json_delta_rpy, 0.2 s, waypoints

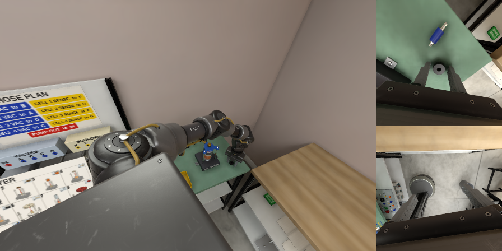R 421 -472 1320, 0 0 -100, 0 -100 0, 110. L 616 310 876, 0 0 -100, 30 -95 0, 42. Head 56 41. Camera 97 70 1634, 42 63 -65, 83 -56 0

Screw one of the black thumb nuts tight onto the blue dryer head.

{"right": {"position": {"x": 0.0, "y": 0.3, "z": 0.0}, "rotation": {"roll": 0.0, "pitch": 0.0, "yaw": -0.1}}, "left": {"position": {"x": -0.7, "y": 0.5, "z": -0.2}, "grip": 0.02}}
